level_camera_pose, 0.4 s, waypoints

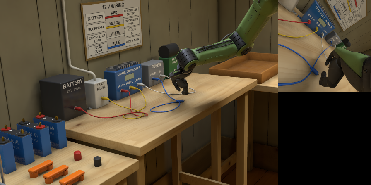R 159 488 1708, 23 95 23, -40 -13 91, 13, tips 17 27 107, 17 66 108, 6 43 74, -10 40 66. Base. Camera 530, -2 27 96, 100 6 0
R540622677523595523460487591013t500500500i500500500m500500500r500500500 B500500500

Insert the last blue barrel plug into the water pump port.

R538633676527595516464494593012t500501500
